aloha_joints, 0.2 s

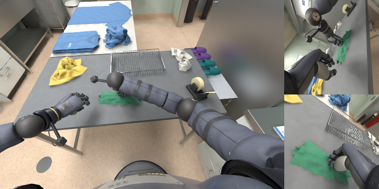R joints 49 1 -65 82 17 -93 77, 538 77 872, -13 10 -99, 97 -21 -14, 0, tips 15 43 124, 22 52 125, 4 47 125, -12 47 122, -27 49 109. L joints 14 81 -48 130 5 -19 36, 448 246 927, 52 -1 -86, -55 76 -34, 14, tips 15 -32 124, 21 -62 126, 4 -61 125, -12 -62 122, -27 -64 109. Torso joints 736. Base. Head -6 54. Camera 123 -7 1437, 58 -6 -81, -10 -99 0
[0.244, 1.407, -0.836, 2.265, 0.084, -0.331, 0.630, 0.15, 0.015, -0.032, 0.124, 0.021, -0.062, 0.126, 0.004, -0.061, 0.125, -0.012, -0.062, 0.122, -0.027, -0.064, 0.109, 0.856, 0.010, -1.138, 1.429, 0.303, -1.616, 1.339, 0.00, 0.015, 0.043, 0.124, 0.022, 0.052, 0.125, 0.004, 0.047, 0.125, -0.012, 0.047, 0.122, -0.027, 0.049, 0.109, 0.736, 0.000, 0.000, 0.000, -0.102, 0.948]

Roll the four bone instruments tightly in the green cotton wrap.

[0.244, 1.407, -0.836, 2.265, 0.084, -0.331, 0.630, 0.15, 0.015, -0.032, 0.124, 0.021, -0.062, 0.126, 0.004, -0.061, 0.125, -0.012, -0.062, 0.122, -0.027, -0.064, 0.109, 0.859, 0.011, -1.135, 1.421, 0.305, -1.609, 1.334, 0.00, 0.016, 0.054, 0.120, 0.020, 0.045, 0.123, 0.004, 0.044, 0.124, -0.012, 0.047, 0.122, -0.027, 0.049, 0.109, 0.736, 0.000, 0.000, 0.000, -0.105, 0.947]
